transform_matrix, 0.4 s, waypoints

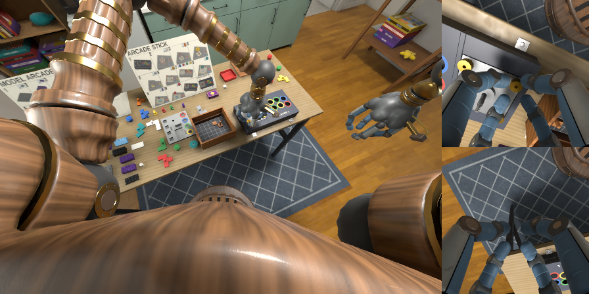R 448 -524 999, 0 0 -100, 55 84 0, 30, tips 0 -25 178, 25 0 179, 0 25 179, -24 0 178. L 540 -102 884, 4 -1 -100, -99 -14 -4, 31, tips 0 25 179, 25 0 179, 0 -25 179, -25 0 179. Base. Camera 84 -7 1521, 41 5 -91, 11 -99 -1
right matrix: -0.837 0.547 0.004 0.448 0.547 0.837 0.001 -0.524 -0.003 0.003 -1.000 0.999; gripper: 0.030; thumb: 0.000 -0.025 0.178; index: 0.025 0.000 0.179; middle: 0.000 0.025 0.179; ring: -0.024 0.000 0.178
left matrix: 0.138 -0.990 0.042 0.540 -0.990 -0.139 -0.010 -0.102 0.016 -0.040 -0.999 0.884; gripper: 0.031; thumb: 0.000 0.025 0.179; index: 0.025 0.000 0.179; middle: 0.000 -0.025 0.179; ring: -0.025 0.000 0.179
base: 0.000 0.000 0.000

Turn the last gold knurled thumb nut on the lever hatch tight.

right matrix: -0.832 0.554 0.002 0.448 0.554 0.832 0.001 -0.524 -0.002 0.002 -1.000 0.999; index: 0.025 0.000 0.178
left matrix: 0.649 -0.759 0.044 0.541 -0.760 -0.650 -0.011 -0.102 0.037 -0.026 -0.999 0.874; gripper: 0.023; thumb: 0.000 0.020 0.176; index: 0.017 0.000 0.175; middle: 0.000 -0.017 0.175; ring: -0.016 0.000 0.175
base: 0.000 -0.001 -0.001
